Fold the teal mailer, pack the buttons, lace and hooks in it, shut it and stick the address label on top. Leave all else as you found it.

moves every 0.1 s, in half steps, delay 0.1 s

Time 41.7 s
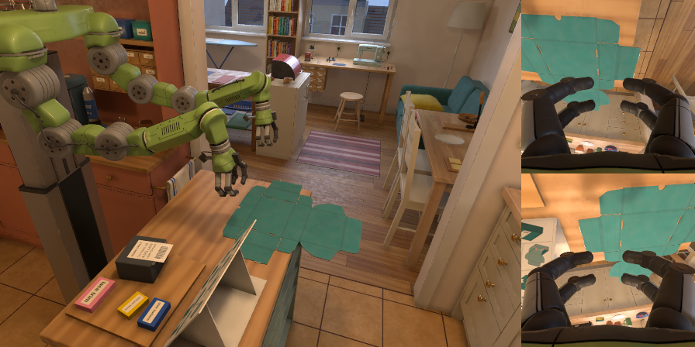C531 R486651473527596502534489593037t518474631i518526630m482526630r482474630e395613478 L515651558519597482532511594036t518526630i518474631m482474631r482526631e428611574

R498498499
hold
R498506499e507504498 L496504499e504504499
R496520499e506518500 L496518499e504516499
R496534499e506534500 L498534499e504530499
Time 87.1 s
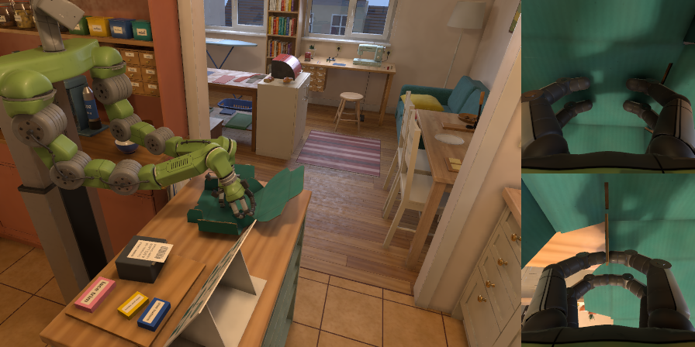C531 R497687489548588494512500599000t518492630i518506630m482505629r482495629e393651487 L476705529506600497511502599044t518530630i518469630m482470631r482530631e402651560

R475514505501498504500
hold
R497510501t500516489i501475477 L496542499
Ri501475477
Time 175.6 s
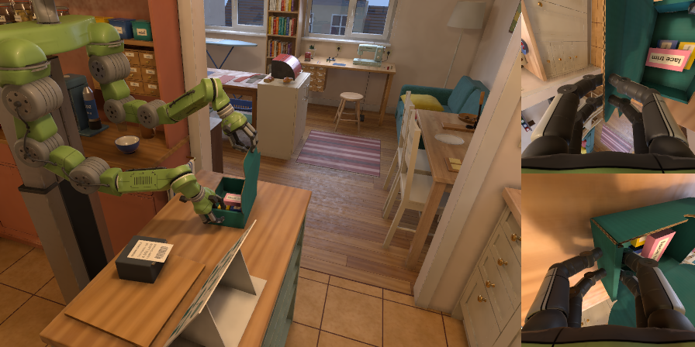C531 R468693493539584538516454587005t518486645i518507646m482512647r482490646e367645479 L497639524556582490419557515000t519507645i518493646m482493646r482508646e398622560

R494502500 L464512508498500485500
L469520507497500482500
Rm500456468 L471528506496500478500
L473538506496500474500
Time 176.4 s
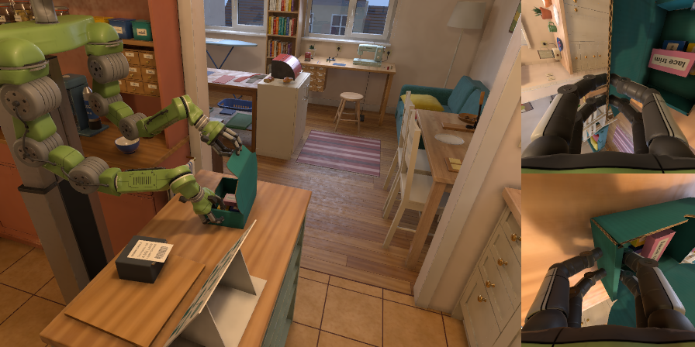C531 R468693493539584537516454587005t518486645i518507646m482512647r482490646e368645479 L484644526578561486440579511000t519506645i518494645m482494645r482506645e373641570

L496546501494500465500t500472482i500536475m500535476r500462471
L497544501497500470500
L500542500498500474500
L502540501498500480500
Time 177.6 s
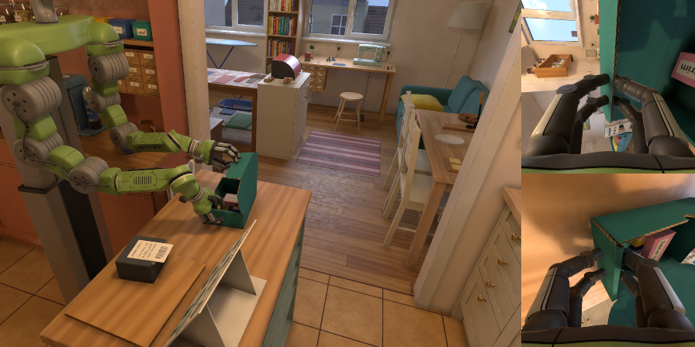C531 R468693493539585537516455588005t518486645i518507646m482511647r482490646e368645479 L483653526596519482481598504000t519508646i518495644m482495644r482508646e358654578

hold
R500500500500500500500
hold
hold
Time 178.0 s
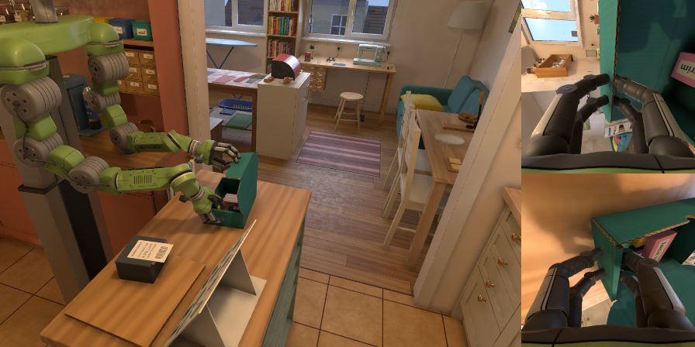C531 R468693493539585536516456588004t518486645i518506646m482511647r482490646e368645479 L483653526596519482481598504000t519508646i518495644m482495644r482508646e358654578

Lt500471480i500536476m500534477r500460468
Rt500524488i500463473m500457469r500539473 Lt500472481i500534477m500533478r500461470
Rt500512495i500480489m500477488r500521489 L497512501504500514500t500486492i500518491m500517491r500479488
Rt500499500i500499500m500499500r500500501 L496498505506500523500t500501500i500501500m500501500r500500501
Ri500501500m500501500r500499500 L496482505506500529500i500499500m500499500r500501500
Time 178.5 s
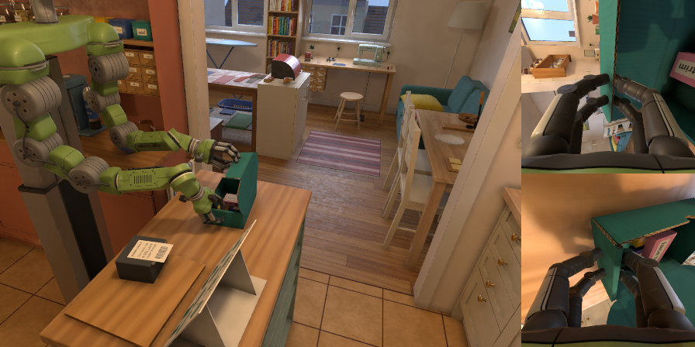C531 R468693493539585535516456588005t518485645i518507646m482512647r482489646e368645479 L483653527596523482477597504000t519508646i518495644m482495644r482508647e359654578

Rt500499500i500501500m500501500r500498500 L497468503507500531500t500501499i500498500m500498500r500501499
Rt500498499i500501499m500501499r500497499 L497462501506502529500t500501499i500498500m500498500r500501499
Rt500497500i500502499m500502499r500496500 L497462501504502526500t500503500i500497500m500497500r500503499
R498482499504500499500t500489501i500514499m500512499r500488500 L486464504506500523500t500509501i500489501m500489501r500510500
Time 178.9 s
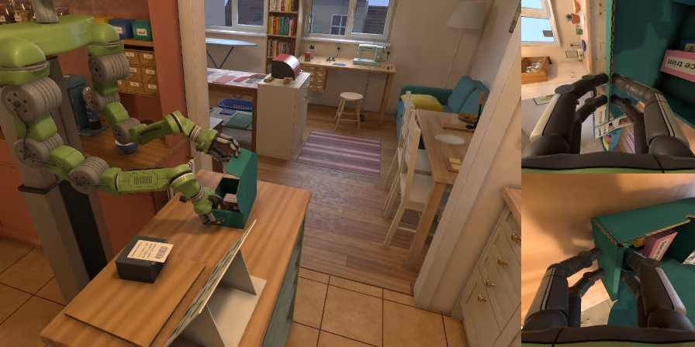C531 R468694493539585536516455588011t518483645i518510647m482515647r482487646e367645479 L482647527589543482458590508002t519511646i518492645m482492645r482510647e364648575

R497454501506500500500t500487502i500520500m500514500r500487501 L468466509505500516500t500514501i500484502m500483502r500515500
R497434501504502501500t500491501i500515500m500510500 L470476522512512502500t500513500i500485501m500484501r500514500
R496430499t500498500m500504500 L489490536524532484500t500508500i500490501m500490501r500509500
R500440492499494491500t500502500i500501500 L510500549534548471500
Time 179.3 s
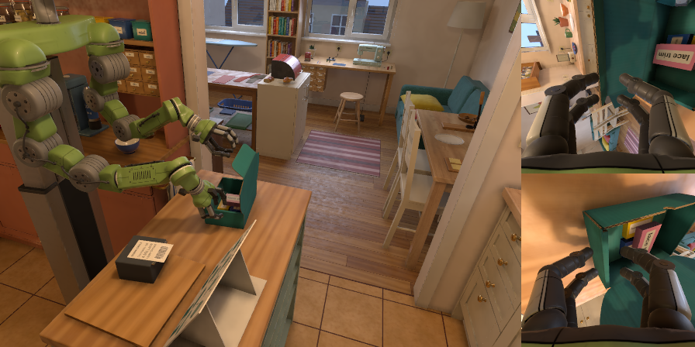C531 R468684493539584538517453587039t518471646i518526646m482527647r482475647e368643479 L478641530585550480453587519031t519525647i518477646m482477646r482524647e365644575

R504460480494482479500 L520508556538554466500
R508474469492472470500 L526510558539556462500
R509482459492468466500 L528510557539556462500i500499500m500499500
R508484454490468465500 L527508554539556462500
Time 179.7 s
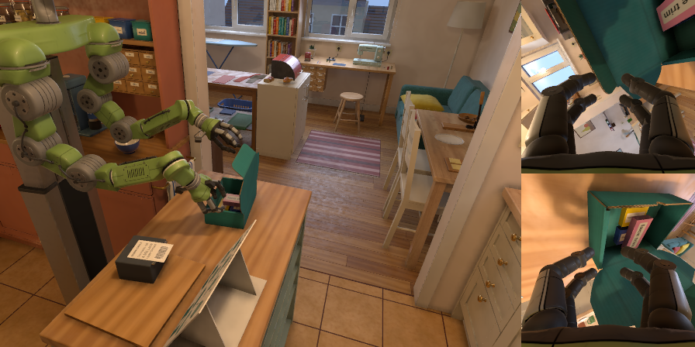C531 R470675488546579541496456589037t518473646i518527646m482527647r482474647e367642477 L483643541583537458490583554036t519526647i518474647m482474646r482527647e360648579

R507484456490468465500 L528508553539558462500
R509484459490468464500 L527506554539558462500
R510486459490468464500 L527506556540556460500
R516484461490468464500 L528510553539556462500
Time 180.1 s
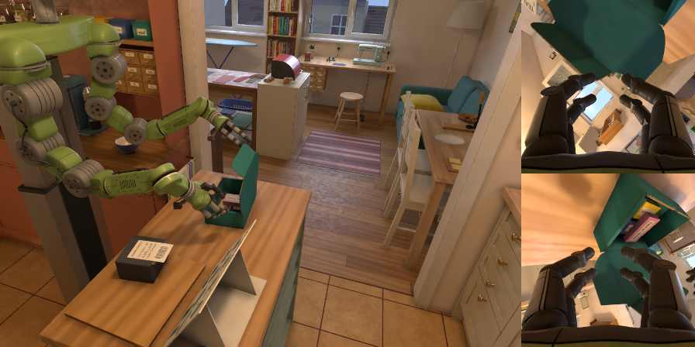C531 R472672478555568548464467587037t518473646i518526646m482527647r482474647e366644474 L489644553570531435538561570036t519526647i518474647m482474646r482527647e371650582

R521484465490468464500 L531516547539558462500
R530484470490468465500 L538534539541556462500
R537482474492468466500 L545556531541556462500
R541480475492468464500 L551570526540556464500
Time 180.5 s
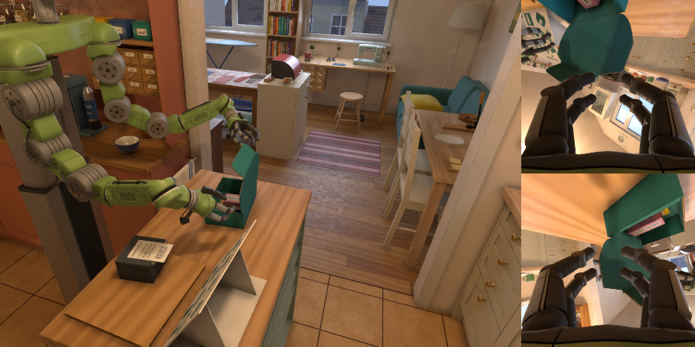C531 R478668472558557558437486577037t518474646i518526646m482527647r482474647e371645468 L496651562548535420578524557037t519526647i518474647m482473646r482527647e391646590

R541482477490468464500 L554572523541554462500
R528486484492476472500 L537550516532540472500
R511492491 L513520506516518488500
hold
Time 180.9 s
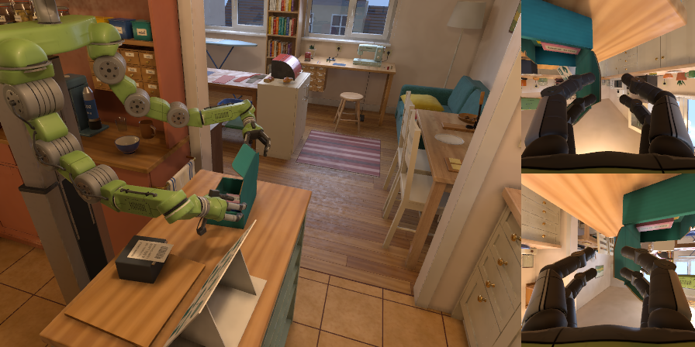C531 R486665468557547567422505563037t518473646i518526646m482527647r482474647e381641461 L505665566528547416596495529037t519526647i518474647m482473646r482527647e412635597

hold
hold
R497498501
L503500499
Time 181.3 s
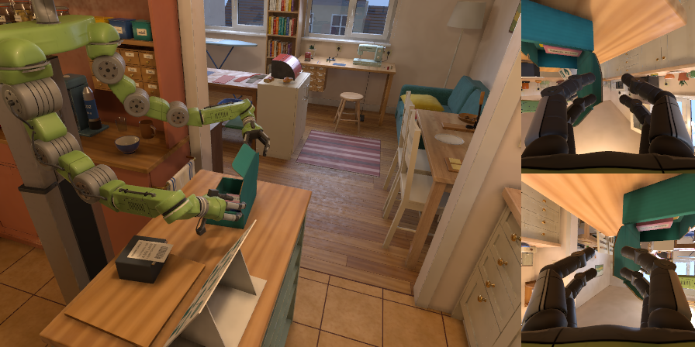C531 R485664468558547567422506563037t518474646i518526646m482527647r482474647e381641461 L504664566528547417596494529037t519526647i518474647m482473646r482527647e413635597

L505500497
hold
R496498499
hold
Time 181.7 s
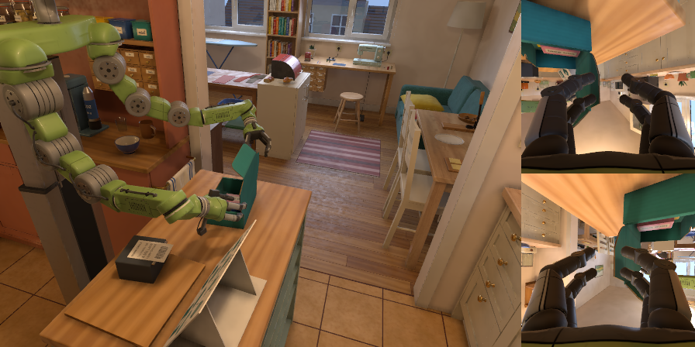C531 R486665468558547567422506563037t518474646i518526646m482527647r482474647e381641461 L506665566528548417596494529037t519526647i518474647m482473646r482527647e413635597

hold
R502498521499500502500t500502500i500498500m500497500r500503500 L490498478499498502500t500497500i500503500m500502500r500497500
R508498540501500504500t500504500i500496500m500495500r500505500 L486500458501496504500t500495500i500505500m500505500r500495500
R511498547t500504500m500495500r500505500 L486500452t500495500i500505500r500495500
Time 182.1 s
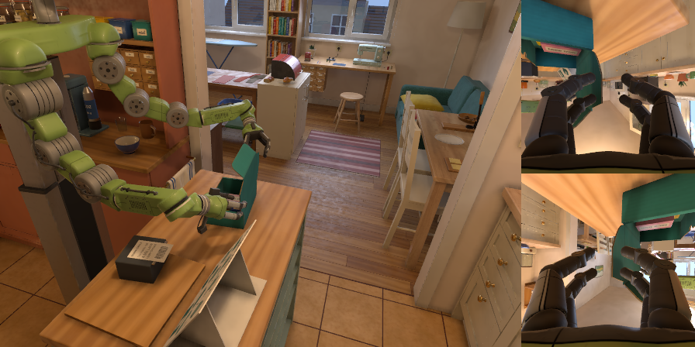C531 R487664471557548567422505563035t518474646i518526646m482526647r482475647e381641462 L504665563528548417595495530034t519525647i518475647m482474646r482525647e412636596

R507500544t500504500i500496500m500495500r500505500 L489498455t500495500i500505500m500504500r500495500
R503500537t500504500i500496500m500495500r500505500 L492496464t500495500i500505500m500504500r500495500
R501498523t500504500i500496500m500495500r500505500 L493498475t500495500i500505500m500504500r500495500
R498498512t500504500i500496500m500495500r500505500 L495498488t500495500i500505500m500504500r500495500
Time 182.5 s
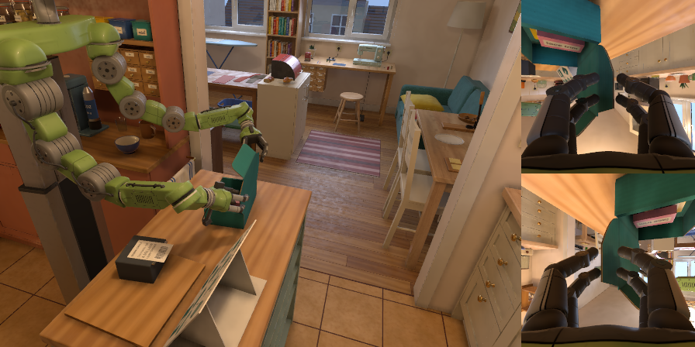C531 R489665479557548567422504563025t518480646i518521646m482520647r482481647e381642465 L503665554529548417595496531021t519518647i518481647m482479646r482519647e409639591

Rt500504500i500496500m500495500r500505500 Lt500495500i500505500m500504500r500495500
Rt500504500i500496500m500495500r500505500 Lt500495500i500505500m500504500r500495500
R498498499t500504500i500496500m500495500r500505500 Lt500495500i500505500m500504500r500495500
Rt500504500i500496500m500495500r500505500 Lt500500499i500505500m500504500r500495500
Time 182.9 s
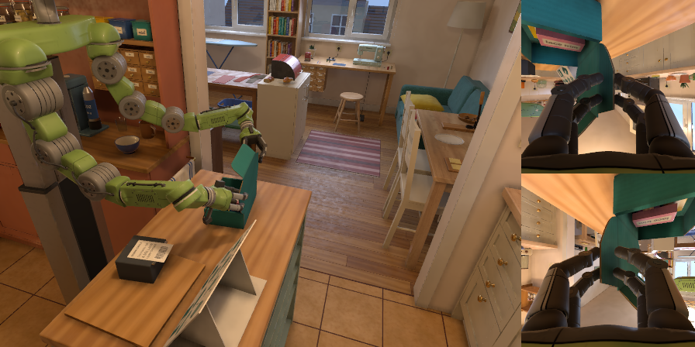C531 R489665480557548567422504563016t518484646i518516646m482514647r482487647e381642466 L503665553529548417595496531010t519513647i518486647m482484646r482514647e409639591

Rt500499500i500496500m500499500r500505500 Lt500501500i500505500m500505500r500495500
R491498501500504500500i500496501r500506500 L494498500500496500500i500505500m500499500r500495500
R486500504502512501500i500496500r500506500 L488498498500490500500i500506500m500499500r500495500
R477500506502522501500i500495500 L478498495498480499500t500498499i500502499m500502499r500498499
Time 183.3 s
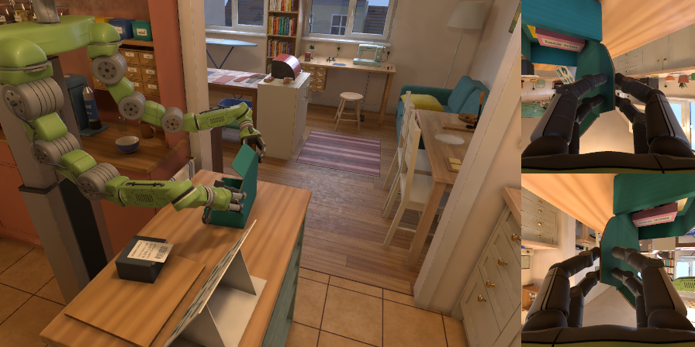C531 R488665480558548566424504565013t518483647i518512647m482513647r482492647e380643466 L502665553530548418594496533006t519514647i518492647m482486647r482508647e408640590

R471500506500530500500i500495500r500501500 L468500490498472499500t500487494i500516491m500519492r500484491
R466500508501538498500i500495500 L461500484497464501500t500476487i500529480m500534481r500470480
R467500513503544499500i500497500m500499500r500503499 L461500477497456501500t500469481i500535472m500541472r500464472
R469500520504550499500t500513495i500485492m500483492r500519490 L463498472498450499500t500471483i500534474m500538474
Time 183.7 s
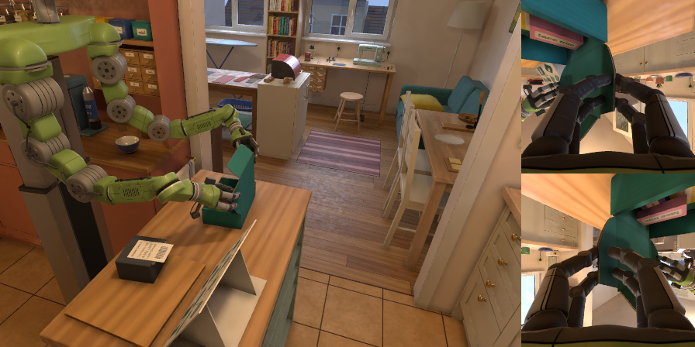C531 R483665481572548550442503581009t518482647i518507647m482513647r482493648e367649473 L497665551548548427585497553000t519511645i518497644m482490645r482504645e394648586

R473500525503554499500t500525489i500472481m500468482r500533479 L463498465498444499500t500473484m500536476r500464473
R478500529503558499500t500532482i500465471m500459472r500542467 L466500460496442499500r500463472
R484500531503558499500t500527484i500468474m500463474 L469500457496442499500i500535473r500464473
R490498532503554499500t500525485i500467474m500465475r500542466 L474500454498446499500
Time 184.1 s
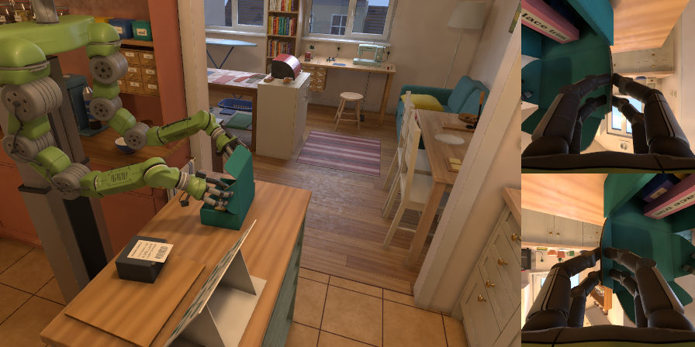C531 R478665485586548517479502598000t518489645i518501643m482507645r482495646e350653481 L490665546574547452555498583000t519509645i518497644m482493644r482506645e372655580

R496498532503548499500t500524486m500466476r500542468 L479498454498454499500t499475485m500532478
R500496527501536496500t500523487m500467477r500542468 L486498458499466497500
R500496519501524498500 L488498463499476497500
R500496515501512498500 L491500474501488498500t499478487m500528480r500459472
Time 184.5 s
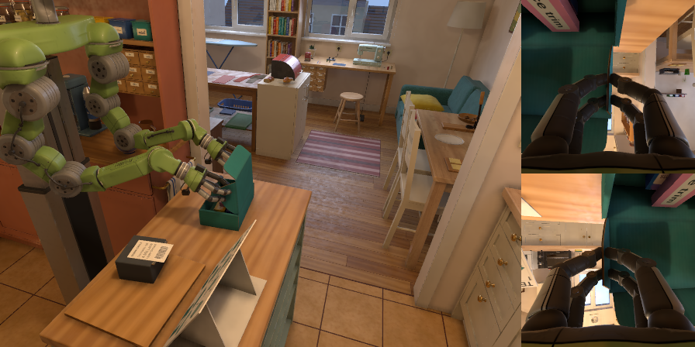C531 R476665488588547489512500599000t519489644i518502643m482505644r482492647e347652484 L487665539586546477526500597000t519507644i518495645m482497644r482509645e363656578

Rm500470479r500544467
R499498510498498499500
hold
hold
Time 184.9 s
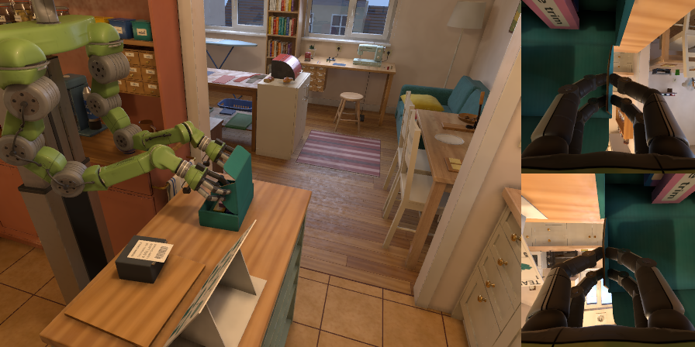C531 R476665488587546485517499599000t519490644i518502644m482504644r482492647e347652484 L486665538587546481521501598000t519507644i518495645m482497644r482509645e362656577

R497500495497472501500t500517491i500473481m500477485r500536477 L500502506504528501500t499483491i500530480m500521486r500467480
R496500478496448501500t500506497i500490495m500492496r500514494 L504502520506550502500t500494497i500511495m500508496r500487495
R495498467496438501500t500499500i500499500m500501500r500500501 L508498530504562499500t500501500i500500501m500499500r500500501
R499498464496438499500t500499500i500501500r500499500 L513498531505566497500t500501500i500499500r500501501
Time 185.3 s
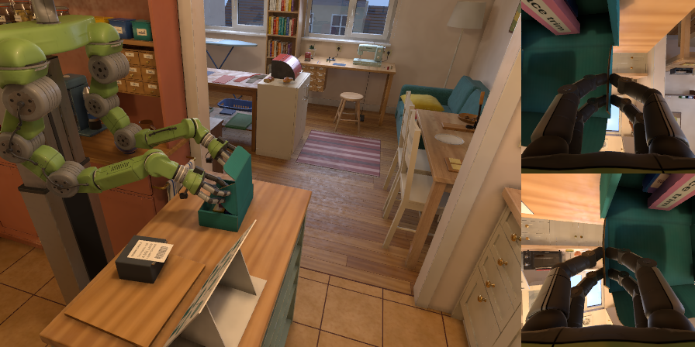C531 R476666486588547505494501600000t519489644i518503644m482505645r482492647e345652483 L487665540580547463542500591000t519508644i518494646m482495645r482509646e363655578

R505498462496438499500t500499500i500501500m500501500r500498500 L519498533505562497500t500501499i500499499m500499499r500502500
R506498460498442499500t500499499i500502499m500501499r500498499 L520496536503556499500t500501499i500498499m500499499r500502499
R490496457498460499500t500495500i500508500m500506499r500493499 L507496544502540501500t500505500i500492500m500494500r500506500
R471496458499482502500t500486501i500519502m500515500r500485500 L488496551501520503500t500514501i500485501m500485500r500512501
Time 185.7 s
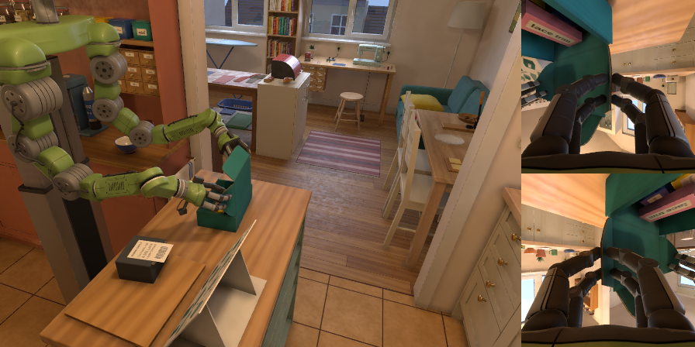C531 R476665478579547540453502588003t519486645i518505644m482510646r482490647e354651478 L490665547558547434576497565003t519511644i518492645m482491646r482511646e376653581

R466488467509496513500t500480501i500524502m500524500r500481499 L481488542497504516500t499520502i500480501m500477500r500517501
R477478478518504529500t500479502i500524502m500525501r500479500 L487478527492496533500t499521502i500479501m500476501r500519501
R495474488527508542500t500482501i500521501m500520501r500481500 L501474511492490548500t500519501i500479501m500480501r500520500
R510476495531512549500t500490501m500511501r500487500 L512476502491488556500t500511500i500486500
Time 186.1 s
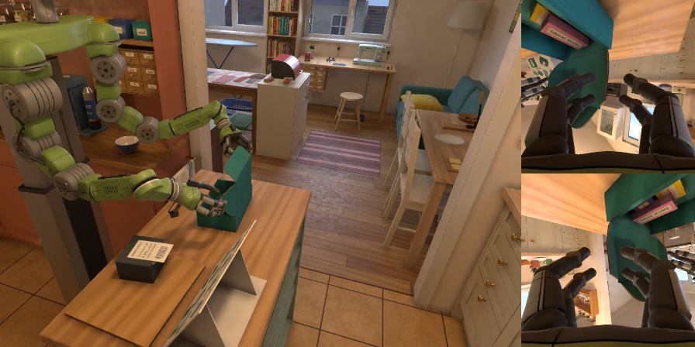C531 R471663472573552545451492587043t519467646i518526646m482529646r482472647e357648474 L487663554550551430578508562039t518530646i518474646m482472646r482526647e382650585

R516474496532514552500t500497500 L516474496490488560500
R515472498532514552500t500502500 L514472496487486561500t500501500
R509470499534512552500 L509468497487486561500
R507468498535512550500i500501500 L507468498490488560500
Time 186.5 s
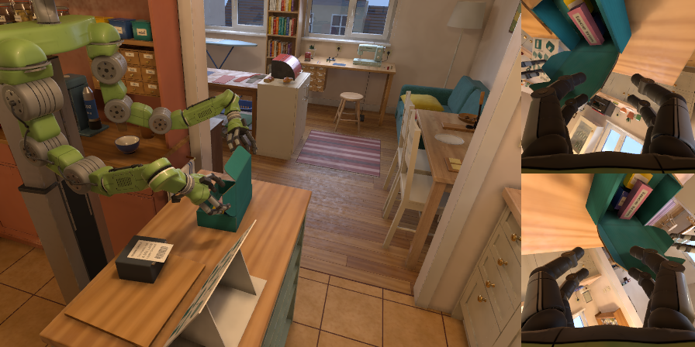C531 R474658472553565555473452583065t519459647i518539647m482540647r482460647e370638469 L490658554529564429557548567064t518541647i518460647m482460647r482540647e396639587

R507470498533514550500 L507470498490488560500
R513474500533512550500 L510472495488488559500
R526476504533504544500 L522478484484494552500
R541478509534496533500 L535480473481502542500
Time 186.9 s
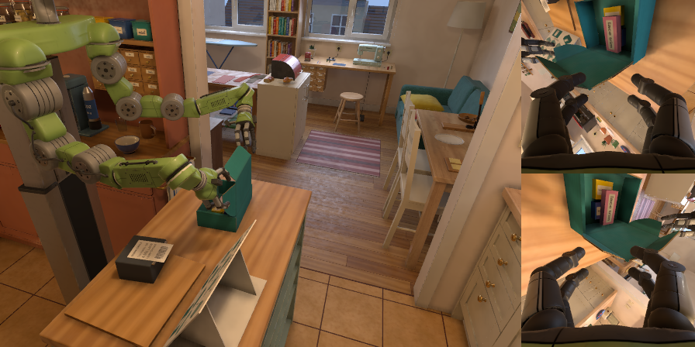C531 R476652472534565568502428569064t519460647i518540647m482540647r482460647e384625462 L492651553506565425524572565064t518540647i518460647m482460647r482540647e411624589

R541482510528494523500 L535482475482506532500
R523488507515498511500 L519486487491504516500
Re512490495 Le515496500
hold
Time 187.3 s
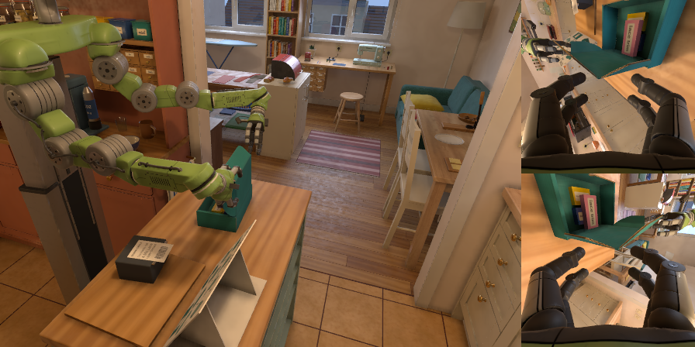C531 R484649474522557579512418556064t519460647i518540647m482540647r482460647e398613456 L498649548491557418511582556064t518540647i518460647m482460647r482540647e426610590

hold
hold
hold
hold
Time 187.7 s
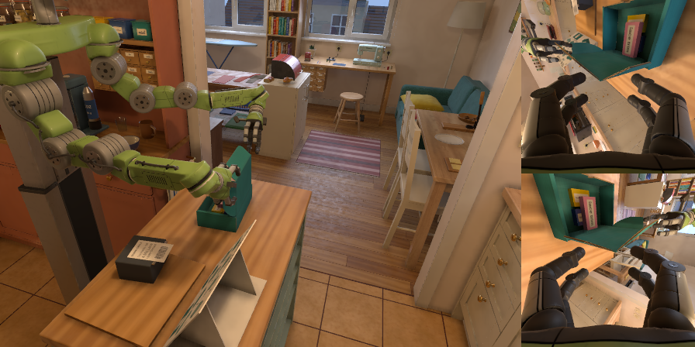C531 R482648474523557579511418556064t519460647i518540647m482540647r482460647e397613456 L497648549492557418512582556064t518540647i518460647m482460647r482540647e425611590

R503502499
R501500498 L498500499
L494498500
hold
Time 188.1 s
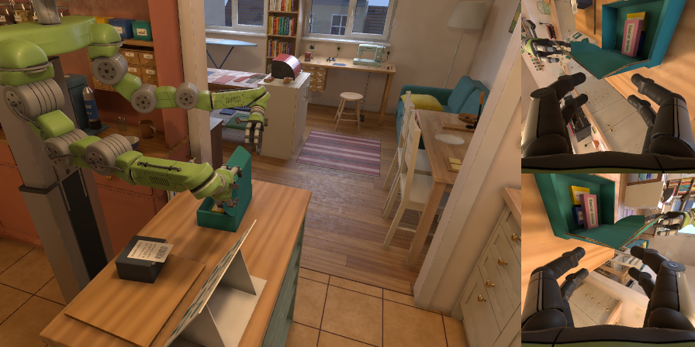C531 R484649474523557579511418556064t519460647i518540647m482540647r482460647e398613456 L498649549492557419511582556064t518540647i518460647m482460647r482540647e426611590

hold
hold
R492500520502500494500 L494500486497506501500
R486500538502500492500 L490500470496512501500
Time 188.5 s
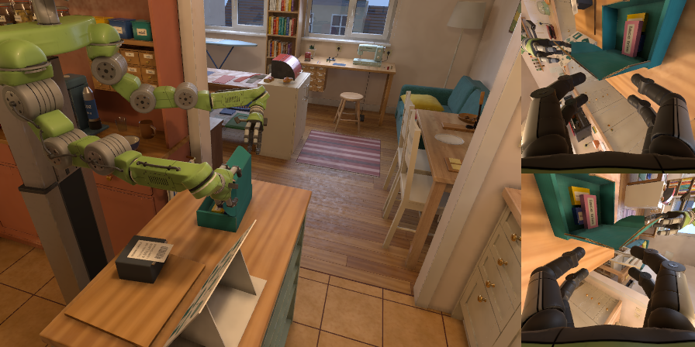C531 R483649474523557579511418556064t519460647i518540647m482540647r482460647e398613456 L497649548491557418512582556064t518540647i518460647m482460647r482540647e426611590

R491500543 L488500465496510501500
R498498539501498503500 L486498464500506500500
R501500538500496506500 L485500466504506501500
R500500535498494506500 L483500466504508499500
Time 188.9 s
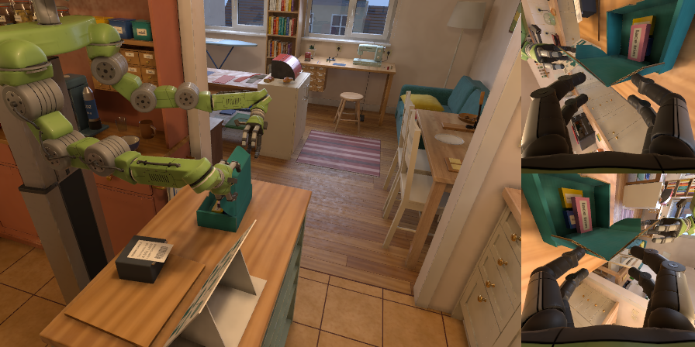C531 R482649483523556579509417556065t519459647i518540647m482540647r482460647e395616461 L496649541485556418515583554064t518541647i518460647m482460647r482540647e427610586

R498502533496494505500 L485500468504508499500
R497502530496494501500 L484500472504506499500
R490502526496496492500e491524514 L478502483502502492500t500499500e499500489
R478504523495498484500t499501500e491522508 L469504491496500484500e460544494
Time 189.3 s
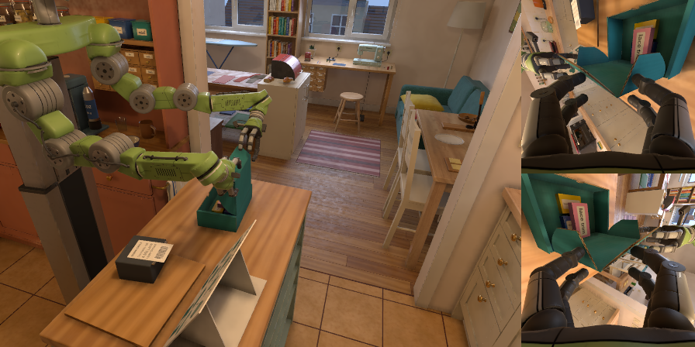C531 R482650489519559578508420559065t519459647i518540647m482540647r482460647e397615464 L493649535482559422519580556065t519541647i518460647m482460647r482540647e427610582

R461510517493498475500e448550519 L455510497494502473500e471546499
R450516514492496466500e463540512 L445516502494504467500e424582502
R448522511490492464500e464518510 L443520503493502462500t500499500e418592502
R451528510490494464500 L445526502493504462500
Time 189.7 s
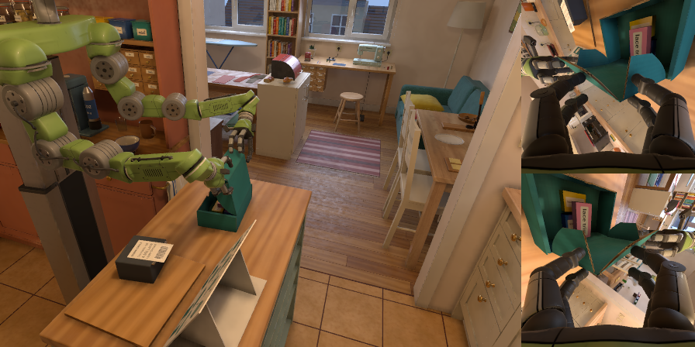C531 R475652492527560576491423563065t518460647i518540647m482540647r482460647e386623468 L484652535493560420536576554065t519541647i518460646m482460647r482540647e414621582

R453530509489496461500 L449530501493506462500
R456534507488494463500 L452536500494504465500
R461536505488492463500 L456536499494504465500
R463540503490492464500t501500500 L459540498495504463500
